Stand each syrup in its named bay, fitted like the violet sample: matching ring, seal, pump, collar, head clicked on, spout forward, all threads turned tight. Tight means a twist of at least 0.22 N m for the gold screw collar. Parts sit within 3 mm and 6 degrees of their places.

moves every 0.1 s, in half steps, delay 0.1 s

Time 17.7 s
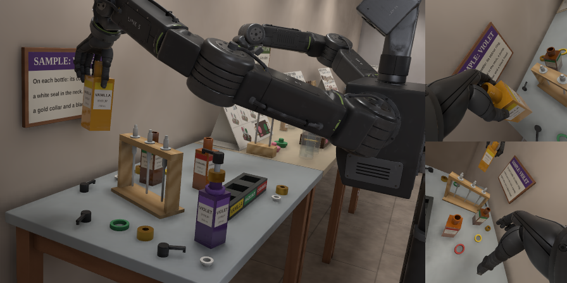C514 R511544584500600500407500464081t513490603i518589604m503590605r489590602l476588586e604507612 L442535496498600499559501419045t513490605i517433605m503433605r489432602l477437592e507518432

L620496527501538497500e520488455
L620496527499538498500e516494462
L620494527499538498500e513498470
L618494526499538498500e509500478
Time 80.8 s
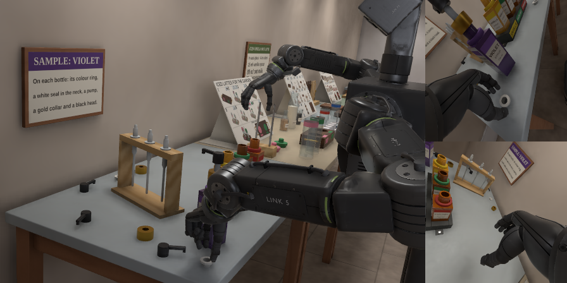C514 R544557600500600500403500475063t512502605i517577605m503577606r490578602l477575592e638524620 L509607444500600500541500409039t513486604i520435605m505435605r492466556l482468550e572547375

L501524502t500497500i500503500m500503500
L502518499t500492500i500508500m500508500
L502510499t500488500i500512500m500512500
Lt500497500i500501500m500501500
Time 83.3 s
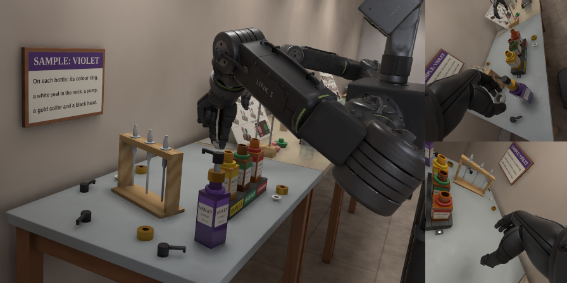C514 R544557600500600500403500475063t512502605i517577605m503577606r490578602l477575592e638525620 L510551454500600500525500403021t513477604i520444605m505444605r492465549l482466544e558538378

L521502629502512499500
L521514630502512499500
L522518632502514499500
L522520632502514499500
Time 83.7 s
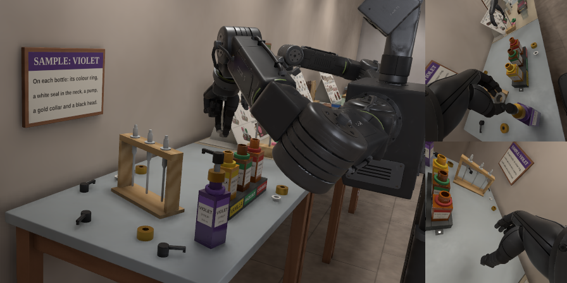C514 R544557600500600500403500475063t512502605i517577605m503577606r490578602l477575592e638525620 L512551474500600499519499402021t513478604i520444605m505444605r492465549l482466544e539536385

L522522632503512501500e395490597
L524522632503512501500
L523528628503512501500
L522540622503510501500
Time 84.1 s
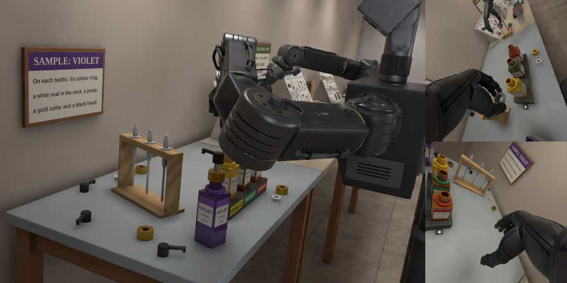C514 R544557600500600500403500475063t512502605i517577605m503577606r490578602l477575592e639525620 L515555496500600499511499401021t513478604i520444605m505444605r492465549l482466544e521534401

L518552602
L514560574502504499500
L509558543
L507548519
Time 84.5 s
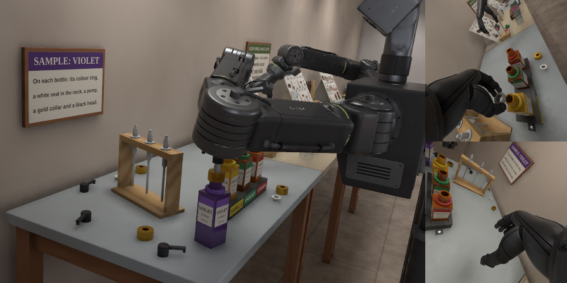C514 R544557600500600500403500475063t512502605i517577605m503577606r490578602l477575592e639525620 L518564512501600499508499400021t513478604i520444605m505444605r492465549l482466544e510536416

L504532505
hold
L502506499
hold
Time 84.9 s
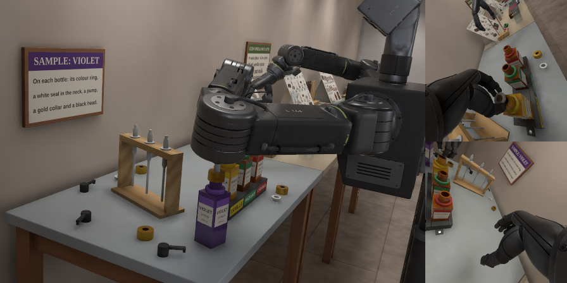C514 R544557600500600500403500475063t512502605i517577605m503577606r490578602l477575592e639525620 L518569514501600500507500400021t513478604i520444605m505444605r492465549l482466544e509539418

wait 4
L501502497
L501506497
L501508497498500501500
L501508497
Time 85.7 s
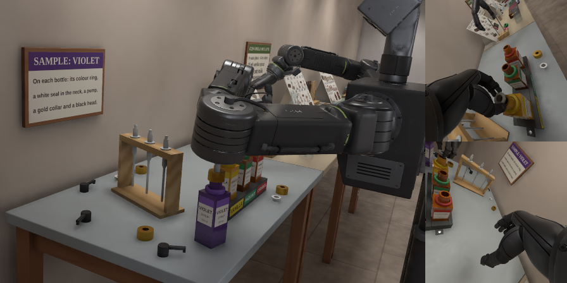C514 R544557600500600500403500475063t512502605i517577605m503577606r490578602l477575592e639525620 L518569514501600500507500400021t513478604i520444605m505444605r492465549l482466544e509539418

L502508499
L502506499
L504504499
hold
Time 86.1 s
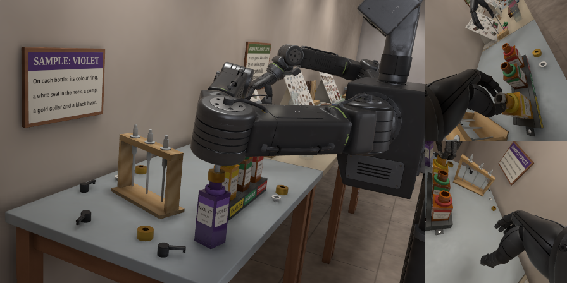C514 R544557600500600500403500475063t512502605i517577605m503577606r490578602l477575592e639525620 L518571514500600499507499400021t513478604i520444605m505444605r492465549l482466544e509540418

hold
L501500497
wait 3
L501502497
L501506497
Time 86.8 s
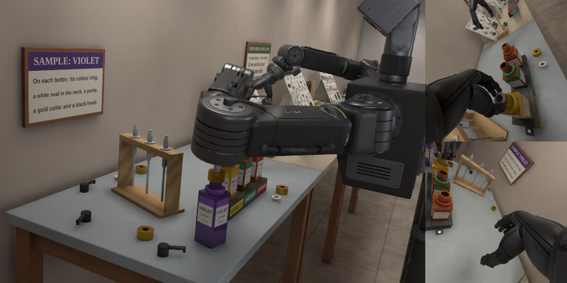C514 R544557600500600500403500475063t512502605i517577605m503577606r490578602l477575592e639525620 L518571514500600499507499400021t513478604i520444605m505444605r492465549l482466544e509540418

L501508497
L502508499
hold
hold
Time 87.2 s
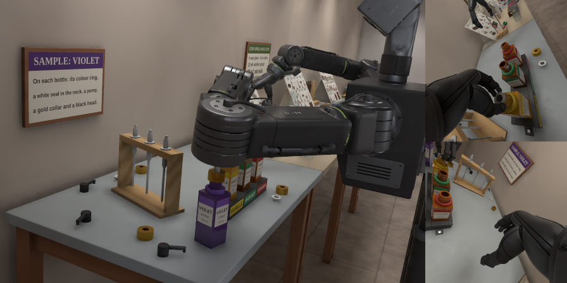C514 R544557600500600500403500475063t512502605i517577605m503577606r490578602l477575592e639525620 L518572514500600499507499400021t513478604i520444605m505444605r492465549l482466544e509540418

hold
Lt501495499i499502500m500501500
Lt500498500i500501500
Lt500501500i500499500m500499500
Lt500501500i500499500m500499500
Lt500502500i500498500m500498500
Lt500502500i500497500m500497500
Lt500503500
Lm500498500r500501502l500501502
Lr500501504l500502502
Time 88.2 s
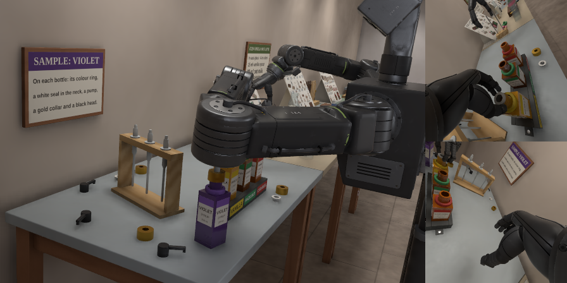C514 R544557600500600500403500475063t512502605i517577605m503577606r490578602l477575592e639525620 L518573514500600499507499400028t513481605i520440605m505440605r492465549l482466544e509541418

Li500499500m500499500l501502503
Lr500500504
Lr500500502
Lr500500502l500500501
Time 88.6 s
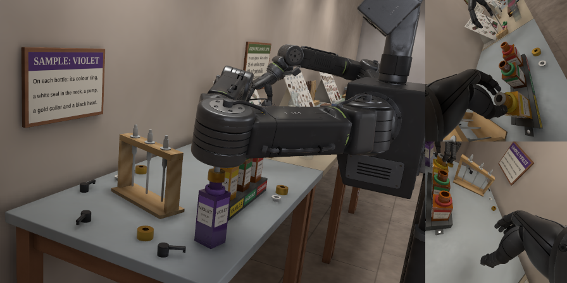C514 R544557600500600500403500475063t512502605i517577605m503577606r490578602l477575592e639525620 L518573514500600499507499400030t513482605i520439605m505439605r492466553l483468548e509541418

hold
hold
Re498502501 Ll500500501e501480497
Le504456492
Ll500499501e506440494
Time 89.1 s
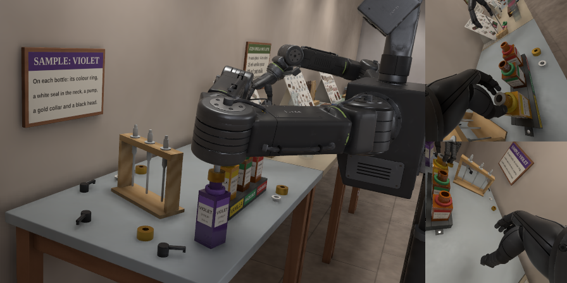C514 R544557600500600500403500475063t512502605i517577605m503577606r490578602l477575592e639525620 L518573514500600499507499400031t513482605i520439605m505439605r492466555l482468549e509540418

Le508434493
Le510432498
Le513428500
Le514426503
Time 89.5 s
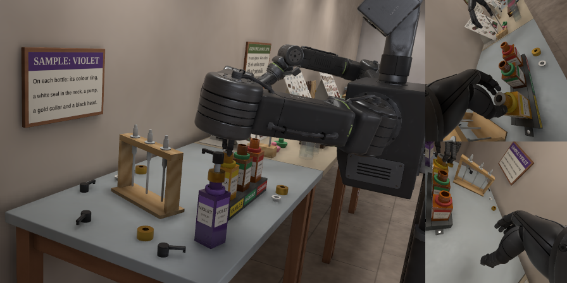C514 R544557600500600500403500475063t512502605i517577605m503577606r490578602l477575592e639525620 L518573514500600499507499400031t513482605i520439605m505439605r492466555l482467550e511530417

Le517426505
Le513442508
hold
hold
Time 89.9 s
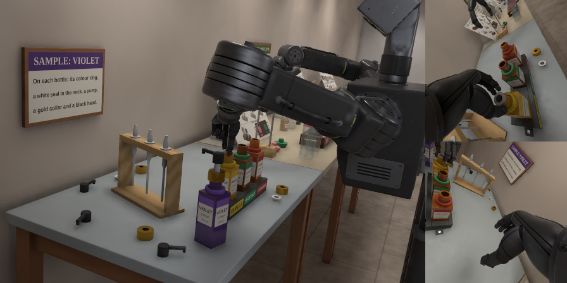C514 R544557600500600500403500475063t512502605i517577605m503577606r490578602l477575592e639525620 L518573514500600499507499400031t513482605i520439605m505439605r492466555l482467550e513518417

hold
hold
hold
L501476497t500503500i499497500m500497500
L506456500
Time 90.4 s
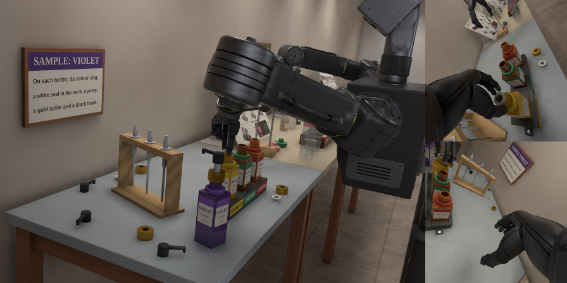C514 R544557600500600500403500475063t512502605i517577605m503577606r490578602l477575592e639525620 L518573514500600499507499400031t513482605i520439605m505439605r492466555l482467550e513516418

L521448512t500504500i500497500m500497500
L543456525500502500500m500498500
L569478545500506500500e492454560
L593502562500508500500e486450590
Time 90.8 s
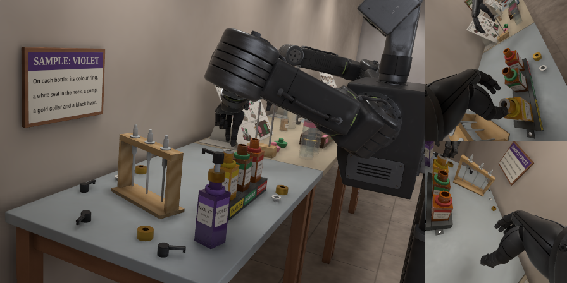C514 R544557600500600500403500475063t512502605i517577605m503577606r490578602l477575592e639525620 L521566516500600499507499400038t513486605i520436605m506435605r492466555l482467550e514513419

L609522571502510499500e484452614
L614536576502512499500
L614548574502512499500
L610560569502512499500
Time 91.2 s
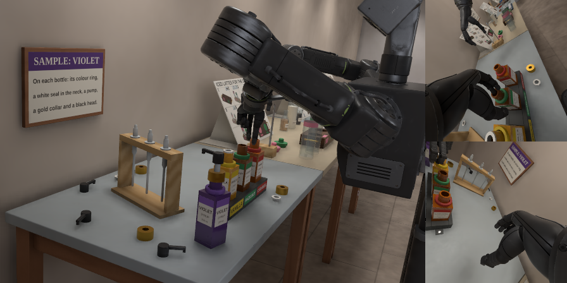C514 R544557600500600500403500475063t512502605i517577605m503577606r490578602l477575592e639525620 L537568527500600499502499400039t513486605i520435605m506435605r492466555l482467550e511505436

L599578562504512499500
L585596552504512499500
L562614537504512499500e482586609
L542624523504512499500
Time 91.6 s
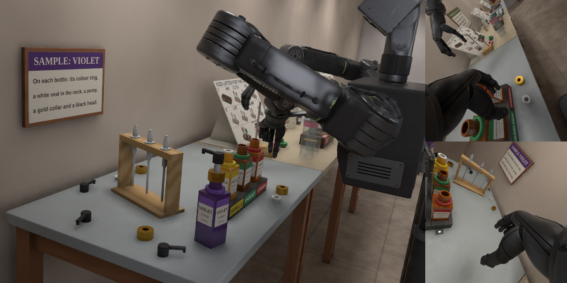C514 R544557600500600500403500475063t512502605i517577605m503577606r490578602l477575592e639525620 L553580538499600499495499400039t513486605i520435605m506435605r492466555l482467550e509507460

L523618511
L511602502502506499500
L504578499
L503552497
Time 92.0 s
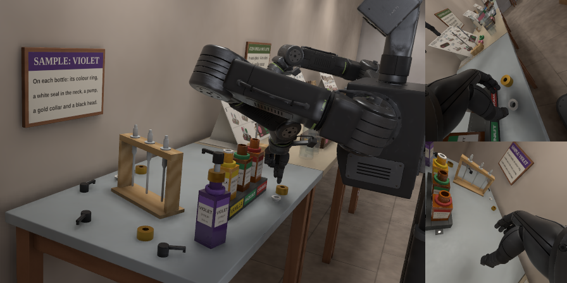C514 R544557600500600500403500475063t512502605i517577605m503577606r490578602l477575592e639525620 L558599542500600500490500401039t513486605i520435605m506435605r492466555l482467550e506524471

L501528497
L501512497
hold
hold
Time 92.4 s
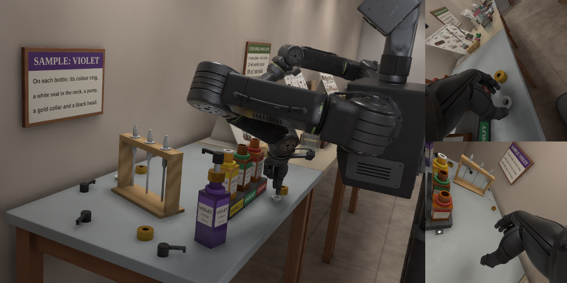C514 R544557600499600500403500475063t512502605i517577605m503577606r490578602l477575592e639525620 L558606542500600500489500401039t513486605i520435605m506435605r492466555l482467550e505530472

L501500497
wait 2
L501512497
L501524496e499516504
L499530496
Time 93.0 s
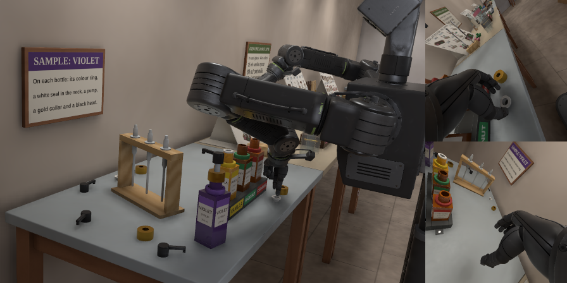C514 R544557600500600500403500475063t512502605i517577605m503577606r490578602l477575592e639525620 L558606542500600500489500401039t513486605i520435605m506435605r492466555l482467550e505531472

L499526496t500496500i500503500m500503500
L499518498t500491500i500508500m500508500
L501510497t500488500i500512500m500512500
L501504497t500495499i499502499m500502499
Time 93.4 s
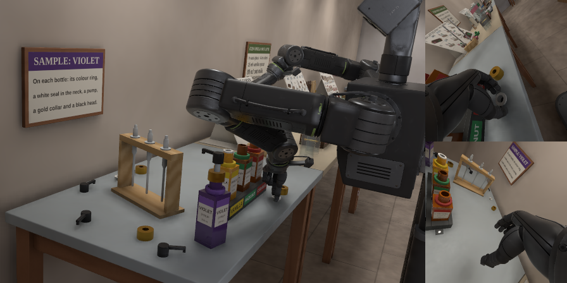C514 R544557600500600500403500475063t512502605i517577605m503577606r490578602l477575592e639525620 L558611542500600500489500401032t513483605i520439605m506438605r492466555l482467550e505534473

L501502497t500501500i500501500m500501500
Lt500497499i499502499m500502499
Lt500493498i500505499m500505499r500500498l500500498
hold
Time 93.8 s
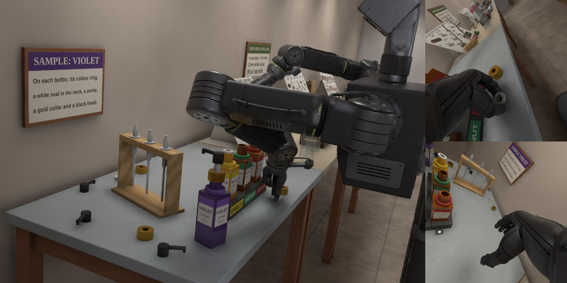C514 R544557600500600500403500475063t512502605i517577605m503577606r490578602l477575592e639525620 L558612542500600500489500401023t513479604i520443605m506443605r492466555l482467550e505535473

Li500504500r500500497
L501488497t501494499l501500498
L501470497r500500498
L501442497502506499500r500500498l501499498
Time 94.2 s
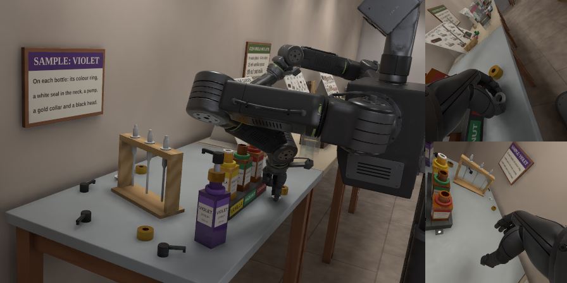C514 R544557600500600500403500475063t512502605i517577605m503577606r490578602l477575592e639525620 L558611542500600500489500401021t512478604i520444605m506444605r492466552l482467547e505535473

L501412497502514499500
L499390498500524500500e522370479
L497378499500532500500r500499498l500499499e540342475
L491374503498538501500e560330472
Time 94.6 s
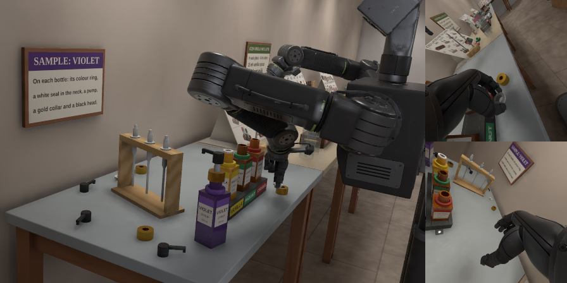C514 R544557600500600500403500475063t512502605i517577605m503577606r490578602l477575592e639525620 L558599542500600500483500402021t513478604i520444606m506444605r492466551l483466546e506523470

L481372513500538500500e560358466
L466376529502538499500
L450388545504538499500
L437410550503538497500
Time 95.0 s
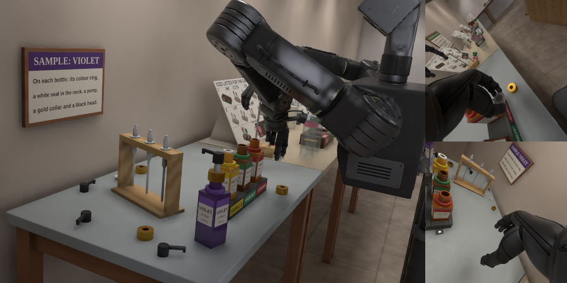C514 R544557600499600500403499475063t512502605i517577605m503577606r490578602l477575592e639525620 L555579544499600499462499407021t513478604i520444606m506444605r492465549l482466545e514500465

L431434550501536497500
L436460546501528497500
L450488539e486546526
L467506527500510500500e493530522
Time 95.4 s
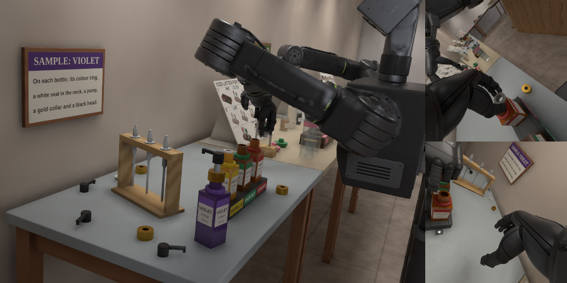C514 R544557600500600500403500475063t512502605i517577605m503577606r490578602l477575592e639525620 L544566552500600500445500417021t513478604i520444606m506444605r492465549l482466545e508510464

L481518513e497518514
L492518503
hold
hold
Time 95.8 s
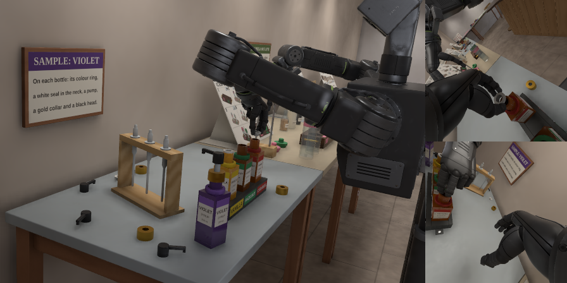C514 R544557600499600500403500475063t512502605i517577605m503577606r490578602l477575592e639525620 L540568556500600500441500419021t513478604i520444606m506444605r492465549l482466545e507514467

hold
hold
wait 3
L499504498497500492500
L498506501495500487500
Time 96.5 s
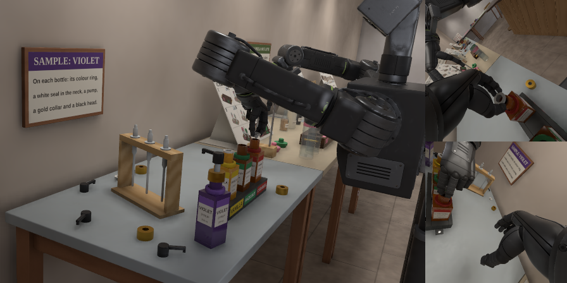C514 R544557600500600500403500475063t512502605i517577605m503577606r490578602l477575592e639525620 L540569556500600500441500419021t513478604i520444606m506444605r492465549l482466545e507514467

L498508501
L498508501497500492500
L499508498
L501508497
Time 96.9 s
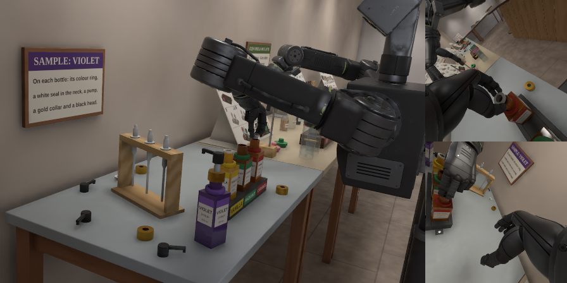C514 R544557600500600500403500475063t512502605i517577605m503577606r490578602l477575592e639525620 L539570556506600498441502419021t513478604i520444606m506444605r492465549l482466545e506518468

hold
hold
hold
Li499504499m500502500
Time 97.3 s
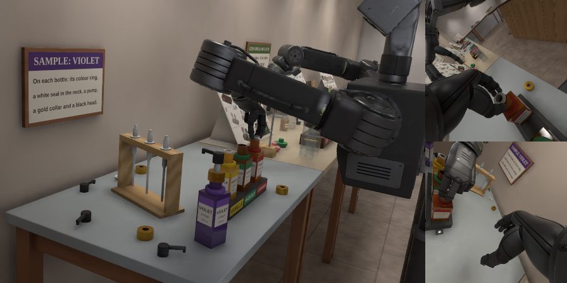C514 R544557600500600500403500475063t512502605i517577605m503577606r490578602l477575592e639525620 L539571556507600498441502419021t513478604i520444606m506444605r492465549l482466545e506519468

hold
hold
hold
L501502497503500501500
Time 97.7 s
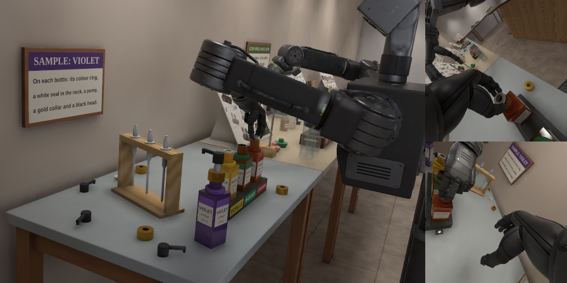C514 R544557600500600500403500475063t512502605i517577605m503577606r490578602l477575592e639525620 L539571556506600498441502419021t513478604i520444606m506444605r492465549l482466545e506519468

L501506497
L501508496
L501506496501500502500
hold
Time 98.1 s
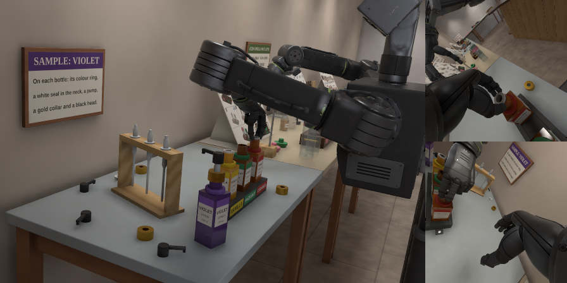C514 R544557600500600500403500475063t512502605i517577605m503577606r490578602l477575592e639525620 L539572556506600499441503419021t513478604i520444606m506444605r492465549l482466545e506519468

hold
L501500497
hold
L501500497
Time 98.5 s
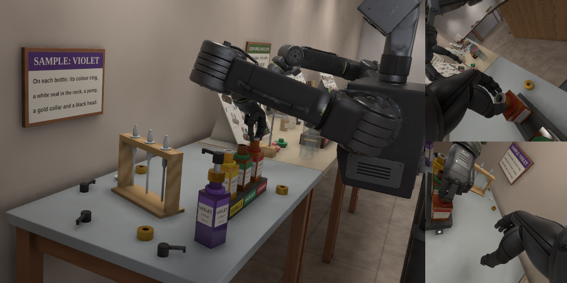C514 R544557600500600500403500475063t512502605i517577605m503577606r490578602l477575592e639525620 L539573556505600499441502419021t513478604i520444606m506444605r492465549l482466545e506519468

hold
Lt500497499i500502499m500502499
Lt500501500i500500501m500501500
Li500499500m500499500
